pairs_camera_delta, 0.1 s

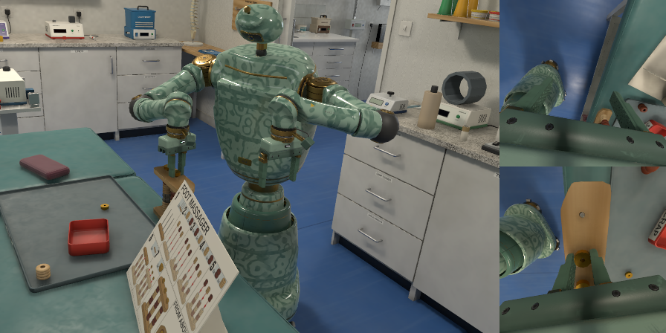R -229 17 1490, -9 92 37, -69 21 -69, 25. L 78 36 1320, -8 92 37, -83 15 -54, 95. Base. Camera 1463, 8 -92 -37

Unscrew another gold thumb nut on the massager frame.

R: position x=+0 y=+2 z=+1 rotation rx=+0.1 ry=-1.5 rz=-0.6 grip=-4 | L: position x=+0 y=+0 z=+0
